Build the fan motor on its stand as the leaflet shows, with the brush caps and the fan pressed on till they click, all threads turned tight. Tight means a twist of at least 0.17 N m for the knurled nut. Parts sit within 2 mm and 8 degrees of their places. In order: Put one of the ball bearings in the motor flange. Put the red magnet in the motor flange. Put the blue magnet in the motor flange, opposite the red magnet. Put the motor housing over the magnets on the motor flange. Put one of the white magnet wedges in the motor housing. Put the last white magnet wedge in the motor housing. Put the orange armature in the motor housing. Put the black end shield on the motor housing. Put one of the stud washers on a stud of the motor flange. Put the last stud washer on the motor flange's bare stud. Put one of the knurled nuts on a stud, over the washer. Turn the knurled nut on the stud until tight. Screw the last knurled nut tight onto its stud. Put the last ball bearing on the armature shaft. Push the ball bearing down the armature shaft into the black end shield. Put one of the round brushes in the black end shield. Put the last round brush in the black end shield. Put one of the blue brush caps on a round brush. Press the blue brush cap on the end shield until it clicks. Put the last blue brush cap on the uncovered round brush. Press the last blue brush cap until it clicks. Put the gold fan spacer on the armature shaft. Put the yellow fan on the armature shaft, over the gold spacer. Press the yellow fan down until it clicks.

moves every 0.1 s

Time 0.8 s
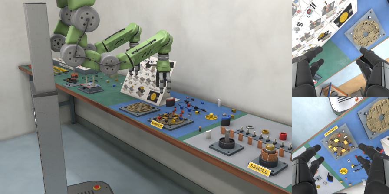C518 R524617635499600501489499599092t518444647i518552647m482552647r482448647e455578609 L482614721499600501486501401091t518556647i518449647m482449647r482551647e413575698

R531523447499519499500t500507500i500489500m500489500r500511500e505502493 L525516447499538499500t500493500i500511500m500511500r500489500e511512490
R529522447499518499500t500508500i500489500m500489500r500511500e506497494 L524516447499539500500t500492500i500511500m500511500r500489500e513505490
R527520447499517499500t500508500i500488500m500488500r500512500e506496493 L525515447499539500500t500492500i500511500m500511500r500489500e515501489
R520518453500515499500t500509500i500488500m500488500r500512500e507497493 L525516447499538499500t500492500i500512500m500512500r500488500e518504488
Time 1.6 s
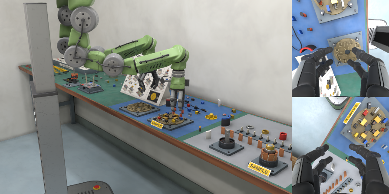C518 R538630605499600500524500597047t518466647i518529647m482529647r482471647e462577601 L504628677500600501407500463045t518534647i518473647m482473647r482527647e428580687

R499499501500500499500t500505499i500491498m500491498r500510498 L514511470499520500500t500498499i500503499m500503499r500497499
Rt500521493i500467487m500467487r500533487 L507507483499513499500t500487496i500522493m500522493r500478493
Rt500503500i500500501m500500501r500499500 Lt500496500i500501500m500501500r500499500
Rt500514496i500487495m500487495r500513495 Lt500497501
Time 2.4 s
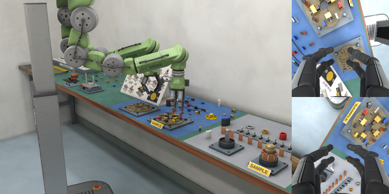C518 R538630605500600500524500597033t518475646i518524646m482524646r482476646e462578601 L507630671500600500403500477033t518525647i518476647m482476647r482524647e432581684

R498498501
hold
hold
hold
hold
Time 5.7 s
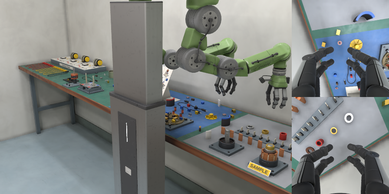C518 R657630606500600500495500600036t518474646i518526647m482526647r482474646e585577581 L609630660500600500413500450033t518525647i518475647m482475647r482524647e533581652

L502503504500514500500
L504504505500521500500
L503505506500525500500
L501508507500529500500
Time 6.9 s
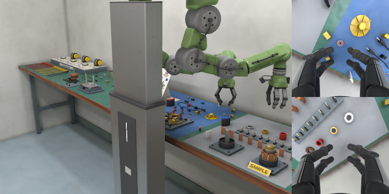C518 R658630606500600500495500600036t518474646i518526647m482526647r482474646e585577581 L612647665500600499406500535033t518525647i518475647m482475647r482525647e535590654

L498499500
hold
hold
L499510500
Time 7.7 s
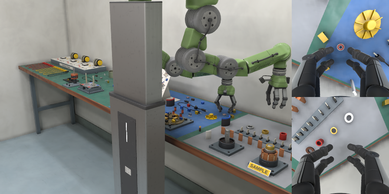C518 R658630606500600500495500600036t518474646i518526647m482526647r482474646e585577581 L612659665500600499406500534033t518525647i518475647m482475647r482525647e536592654

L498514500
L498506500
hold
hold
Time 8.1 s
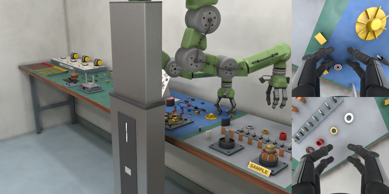C518 R657630606500600500495500600036t518474646i518526647m482526647r482474646e585577581 L612662665500600500406501534033t518525647i518475647m482475647r482524647e535593654

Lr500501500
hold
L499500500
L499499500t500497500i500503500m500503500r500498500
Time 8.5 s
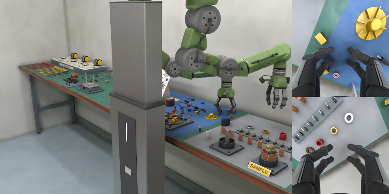C518 R658630606500600500495500600036t518474646i518526647m482526647r482474646e585577581 L612662665500600500406500534033t518525647i518475647m482475647r482525646e536593654

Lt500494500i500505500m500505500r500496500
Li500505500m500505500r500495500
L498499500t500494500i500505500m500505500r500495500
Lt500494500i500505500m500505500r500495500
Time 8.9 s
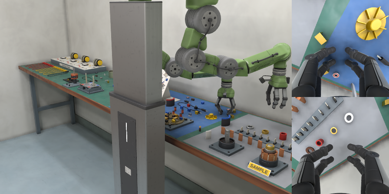C518 R658630606500600500495500600036t518474646i518526647m482526647r482474646e585577581 L612662665500600500406500534020t518518647i518481647m482481647r482519646e535593654

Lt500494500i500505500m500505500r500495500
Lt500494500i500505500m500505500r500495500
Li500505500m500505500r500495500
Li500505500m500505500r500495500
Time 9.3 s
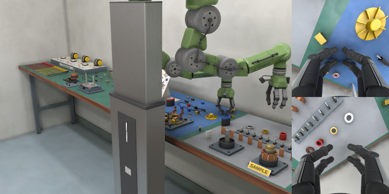C518 R658630606500600500495500600036t518474646i518526647m482526647r482474646e585577581 L612662665500600500406501534007t518511647i518487647m482487647r482514646e535593654

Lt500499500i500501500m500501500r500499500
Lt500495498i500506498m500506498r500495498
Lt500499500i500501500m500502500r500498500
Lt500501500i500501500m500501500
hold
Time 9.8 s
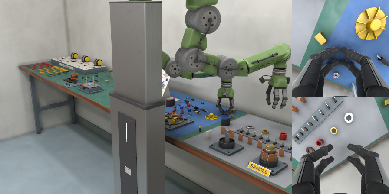C518 R658630606500600500495500600036t518474646i518526647m482526647r482474646e585577581 L612662665500600500406501534003t518510647i518490646m482491646r482510646e535593654

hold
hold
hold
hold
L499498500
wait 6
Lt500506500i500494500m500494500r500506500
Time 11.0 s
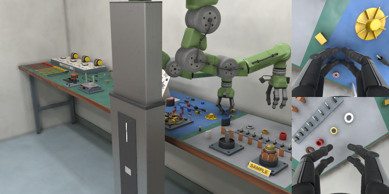C518 R658630606500600500495500600036t518474646i518526647m482526647r482474646e585577581 L612661665500600500406501534004t518510647i518490646m482490646r482510646e535593654

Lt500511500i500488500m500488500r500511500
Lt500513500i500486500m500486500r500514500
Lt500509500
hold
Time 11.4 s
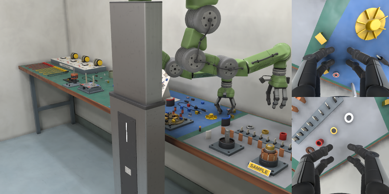C518 R658630606500600500495500600036t518474646i518526647m482526647r482474646e585577581 L612661665500600500406501534031t518524647i518477646m482477646r482524646e535593654

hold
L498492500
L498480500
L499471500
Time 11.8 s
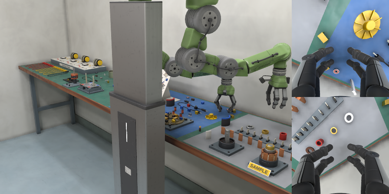C518 R658630606500600500495500600036t518474646i518526647m482526647r482474646e585577581 L612656665501600500406501534033t518525647i518475646m482475646r482525647e535592654

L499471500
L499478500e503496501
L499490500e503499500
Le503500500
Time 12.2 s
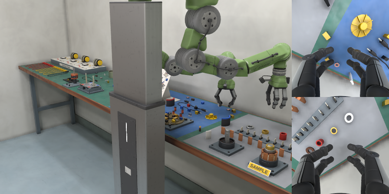C518 R658630606500600500495500600036t518474646i518526647m482526647r482474646e585578581 L612649665501600500406501534033t518525647i518475646m482475646r482525647e535591654

hold
hold
L499499504500488500500t500498499i500503499m500503499r500497499
L500499508500476500500t500494498i500508498m500508498r500492498
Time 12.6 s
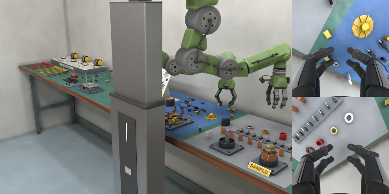C518 R658630606500600500495500600036t518474646i518526647m482526647r482474646e585578581 L612649666500600500403500523030t518524646i518477646m482477646r482524646e535590654

L502499513500469500500t500499500i500502500m500502500r500498500
L503499515500466500500t500496499i500505499m500505499r500495499
L503498518500462500500t500502501i500496501m500496501r500503501
L504498519500460500500t500502501
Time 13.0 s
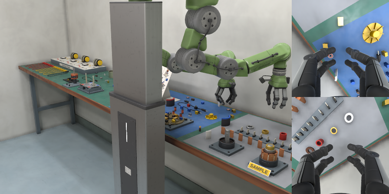C518 R658630606500600500495500600036t518474646i518526647m482526647r482474646e585578581 L614649673500600500404500472026t518521646i518479646m482479646r482521646e538588656

L504498519501460500500
Re501499500 L503498518501460500500e507496508
L503498517500461499500
L502499515500463499500
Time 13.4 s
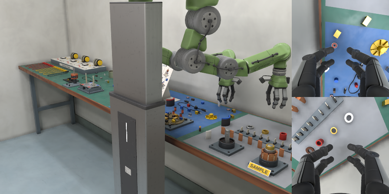C518 R658630606500600500495500600036t518474646i518526647m482526647r482474646e585578581 L615648679500600500429500429030t518523647i518477646m482477646r482523646e540585660

L502498511500467500500
L501499507500472500500
L500499503501483500500
L499499501
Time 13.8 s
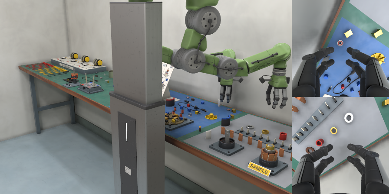C518 R658630606500600500495500600036t518474646i518526647m482526647r482474646e585577581 L616648683500600500462500407030t518523647i518477646m482476646r482523646e542583661

hold
hold
L499509500
L499519501
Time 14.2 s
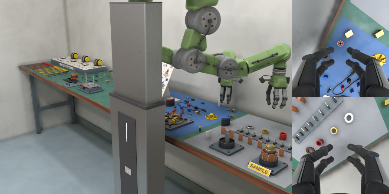C518 R658630606500600500495500600036t518474646i518526647m482526647r482474646e585577581 L616649683500600501463501407030t518523647i518477646m482476646r482523646e542583661

L499526501
L500527501
L499522500
L499513500500500499500
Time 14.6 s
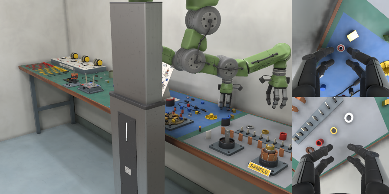C518 R658630606500600500495500600036t518474646i518526647m482526647r482474646e585577581 L617661683499600500462500407030t518523647i518477646m482476646r482523646e543586662

L499505500
hold
hold
L499499499
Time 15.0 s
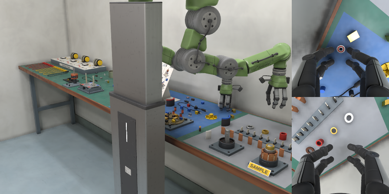C518 R658630606500600500495500600036t518474646i518526647m482526647r482474646e585577581 L617662683500600501462501407030t518523647i518477646m482476646r482523646e543586662

Lt500497500i500502500m500502500r500498500
L499499499t500495500i500504500m500504500r500496500
L499499499t500495500
Lt500495500i500504500m500504500r500496500
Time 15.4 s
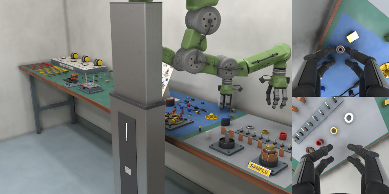C518 R658630606500600500495500600036t518474646i518526647m482526647r482474646e585577581 L617662683500600501462501407023t518519647i518479646m482479646r482520646e543586661

Lt500495500i500504500m500504500r500496500
Lt500495500i500504500m500504500r500496500
Lt500500499i500499500m500504500r500496500
Lt500501499m500504500r500496500
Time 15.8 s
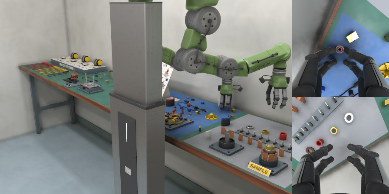C518 R658630606500600500495500600036t518474646i518526647m482526647r482474646e585577581 L617662683500600501462501407019t518516646i518481647m482484646r482515646e543586661

L499500500t500501500m500504500r500496500
Lm500504500r500496500
Li500501500m500500501r500499500
Lt500496498i500507498m500505498r500495498
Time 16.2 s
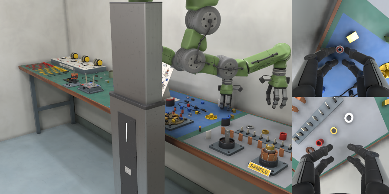C518 R658630606500600500495500600036t518474646i518526647m482526647r482474646e585577581 L617662683500600501462501407019t518516647i518480646m482487647r482512646e543586661

Lt500492497i500512496m500510496r500490496
Lt500491497i500512496m500511495r500490496
Lt500493498i500510497m500506498
Lt500496499i500506499m500502500r500498500
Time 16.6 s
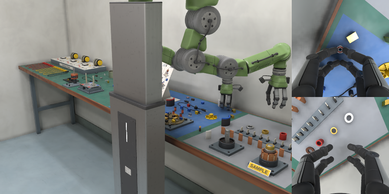C518 R658630606500600500495500600036t518474646i518526647m482526647r482474646e585577581 L617661683501600501462501407007t518510644i518487645m482493644r482506644e543586661

Li500504499m500502499r500498499
Lt500499499i500505498m500504498r500496498
Lt500498499i500506498m500505497r500495497
L498500500
L497489500i500506498
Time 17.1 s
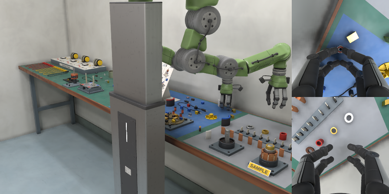C518 R658630606500600500495500600036t518474646i518526647m482526647r482474646e585577581 L617661683500600500462500407006t518510644i518488645m482493644r482506644e543586661

L496476499500502500500r500495498
L492460498500511500500
L482454497500522501500
Re501499501 L471460495500529500500e476504495
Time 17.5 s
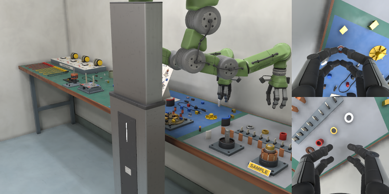C518 R658630606500600500495500600036t518474646i518526647m482526647r482474646e585577581 L612645682501600501444501417006t518511645i518488644m482493644r482506644e539584660

L461473493500534501500e468509493
L459482493500537501500e468509493
L463486494499539501500e471508493
L465489494499541501500
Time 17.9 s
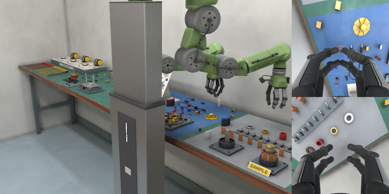C518 R657630606500600500495500600036t518474646i518526647m482526647r482474646e585577581 L597637679501600500410501457006t518511645i518488644m482493644r482506644e525588657

L465489494500541501500
L465489493500541501500
L465488493500540501500
L465488494500538501500
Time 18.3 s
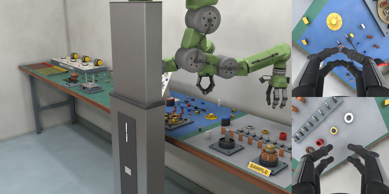C518 R658630606500600500495500600036t518474646i518526647m482526647r482474646e585577581 L583632676502600500401501514006t518511645i518488644m482493644r482506644e513591653

L465489494500536501500e473496492
Re501503500 L469491494500533501500
L475492495500528501500
L486496498500517501500
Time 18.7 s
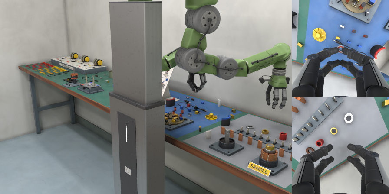C518 R657630606500600500495500600036t518474646i518526647m482526647r482474646e585578581 L571628674501600500416501555006t518511645i518488644m482493644r482506644e502591650

L495498499
L499500500
L499500500500500501500
hold
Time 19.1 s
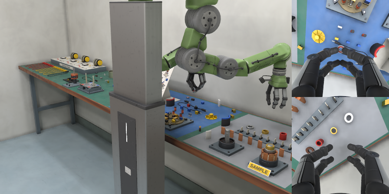C518 R658630606500600500495500600036t518474646i518526647m482526647r482474646e585578581 L571628674500600500418500557006t518511645i518488644m482493644r482506644e501590650

hold
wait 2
B499501500
B495507500
B488516500
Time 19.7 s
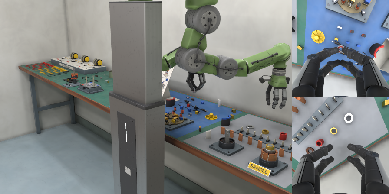C518 R657630606500600500495500600036t518474646i518526647m482526647r482474646e584578581 L570629674500600500417500556006t518511645i518488644m482493644r482506644e500590650

B481526500
B474534501
B469541501
B465547501
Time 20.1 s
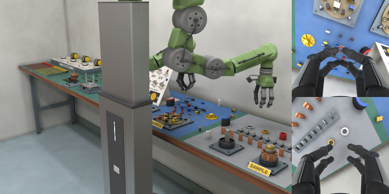C518 R640630611500600500495500600036t518474646i518526647m482526647r482474646e567578585 L553628678500600500417500556006t518511645i518488644m482493644r482506644e484590654

B462551500
B460554500
B459555500
B459555501
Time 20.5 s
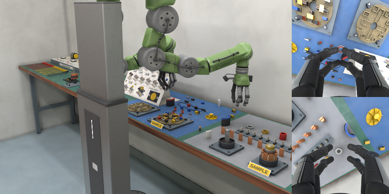C518 R617630616500600500495500600036t518474646i518526647m482526647r482474646e541578592 L530629684500600500417500556006t518511645i518488644m482493644r482506644e457590661

B460554501
B462551500
B465546500
B470540500
